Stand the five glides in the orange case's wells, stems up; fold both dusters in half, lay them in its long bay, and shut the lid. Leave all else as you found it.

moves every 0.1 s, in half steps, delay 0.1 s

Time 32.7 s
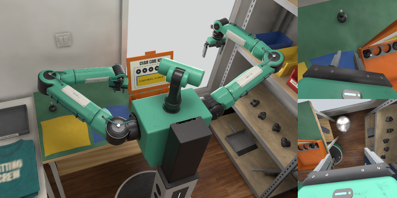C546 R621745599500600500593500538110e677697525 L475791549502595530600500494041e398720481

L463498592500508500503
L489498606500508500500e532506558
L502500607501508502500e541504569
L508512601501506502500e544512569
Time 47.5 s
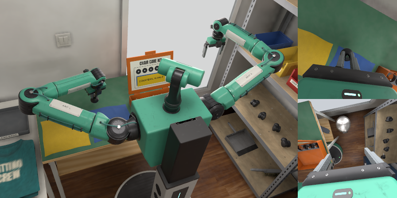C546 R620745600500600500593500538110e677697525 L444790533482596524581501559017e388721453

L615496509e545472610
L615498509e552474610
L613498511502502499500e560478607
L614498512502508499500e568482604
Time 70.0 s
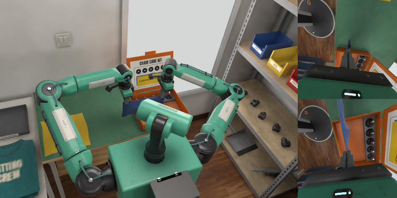C546 R544768521492600498465500594003e632738501 L494768503507600503465500594003e411704447

R605502509 L607502505
R599502508 L598502506
R589500507 L588502506
R568498505501500497500 L567500503
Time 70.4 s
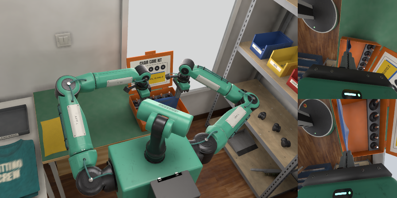C546 R566769523492600497464499593003e649740489 L516769505507600503465500594003e428704457

R546500503 L546500500
R522500500 L522498500
R506498498 L504498499500498500500
L499498498
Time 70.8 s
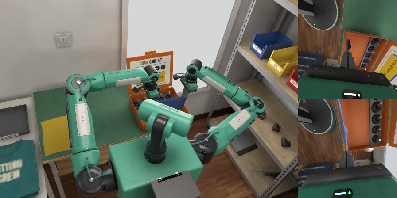C546 R575769524493600497464500593003e655741482 L524769505507600503464500593003e437704460

hold
hold
hold
L497498495
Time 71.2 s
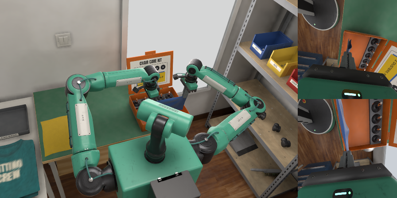C546 R575769525493600498464500593003e655741482 L524769505507600503464500593003e438704460

R498498497 L495498496
hold
R498498497
hold
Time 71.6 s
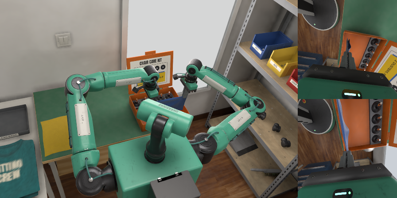C546 R574769524493600498464500593003e655741482 L524769505507600503464500593003e438704460

hold
hold
hold
hold
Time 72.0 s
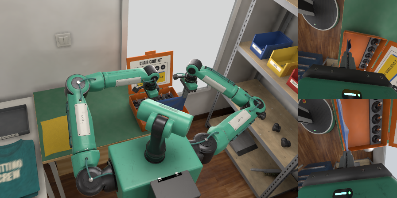C546 R574769524493600498464500593003e655741482 L524769505507600503464500593003e438704460

hold
hold
hold
hold
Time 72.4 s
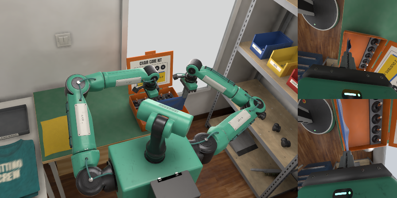C546 R574769524493600498464500593003e655741482 L524769505507600503464500593003e438704460

hold
hold
hold
hold
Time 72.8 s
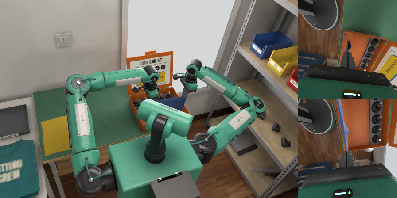C546 R574769524493600498464500593003e655741482 L524769505507600503464500593003e438704460

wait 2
R501502497 L498502497
R499520496 L499522496
R502544492 L502544492e503516508
R505560487 L504560485
